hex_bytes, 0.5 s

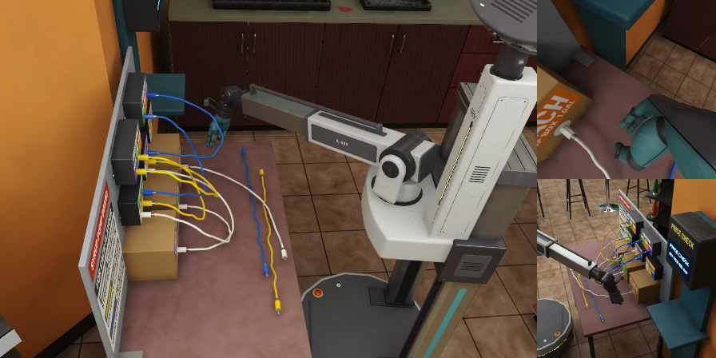R -164 1245 1597, -19 72 -67, -23 63 74, 24, tips 15 28 122, 24 67 123, 6 67 123, -9 31 78, -18 32 70. Base. Camera 2095, 4 66 75, 100 -6 0

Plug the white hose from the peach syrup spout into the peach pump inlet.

7F07F07F2800800800BF48008008008008008008008008008008008008008008001D795D7FA
